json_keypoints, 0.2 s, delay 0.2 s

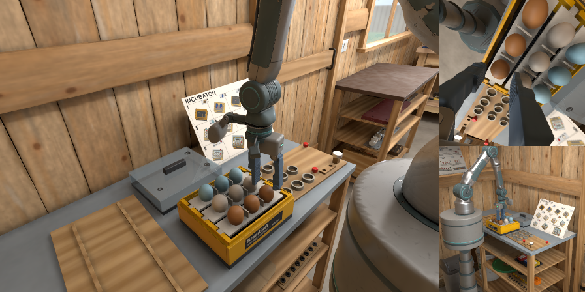R 390 152 984, 0 -1 -100, 82 58 0, 49. Base. Camera -115 449 1420, 82 -30 -49, -37 -93 -5
{"arm": {"points": [390.2, 152.3, 1103.8, 362.1, 131.8, 983.9, 418.0, 171.5, 983.6]}, "base": [0.0, 0.0, 0.000]}

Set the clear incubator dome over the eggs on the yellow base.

{"arm": {"points": [414.9, 168.3, 1121.1, 391.9, 141.4, 1001.4, 436.3, 193.6, 1000.8]}, "base": [0.0, 0.2, 0.000]}
